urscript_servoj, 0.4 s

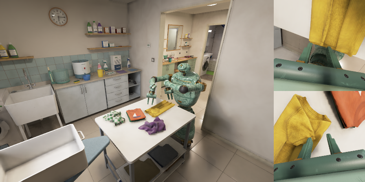R joints 111 11 -92 61 -122 90 -30, 699 -49 896, 29 11 -95, 79 -59 18, 40. L joints 112 -2 -93 105 -129 136 59, 374 -6 877, 0 37 -93, 3 -93 -37, 40. Torso joints 182. Base. Camera 1607 932 1637, -54 -74 -40, -80 60 -2
servoj([1.9369, 0.1958, -1.5994, 1.0720, -2.1214, 1.5764, -0.5217]) # right
rq_move(162) # right
servoj([1.9585, -0.0385, -1.6158, 1.8298, -2.2563, 2.3658, 1.0235]) # left
rq_move(162) # left
set_torso([0.182])
set_base([0.000, 0.000, 0.0000])

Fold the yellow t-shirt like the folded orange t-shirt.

servoj([1.9380, 0.1975, -1.5977, 1.0744, -2.1245, 1.5847, -0.4891]) # right
servoj([1.9549, -0.0186, -1.6090, 1.8316, -2.2552, 2.3644, 1.0302]) # left
set_base([0.000, 0.000, -0.0001])
